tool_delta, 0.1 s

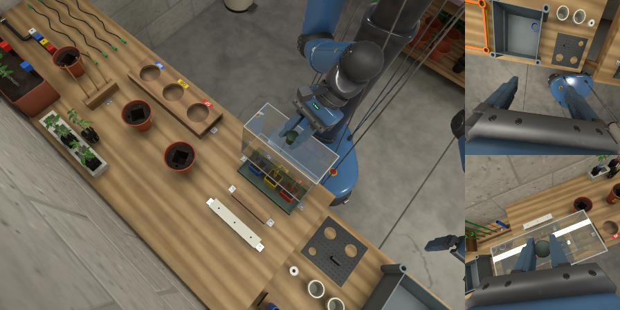R 138 623 298, -49 80 -35, -58 0 82, 29. L 536 758 28, -2 100 -1, -73 0 68, 94. Base. Camera 1790, 0 93 38, 100 0 0

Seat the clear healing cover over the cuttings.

R494500506500500500471 L499500500 B500500500
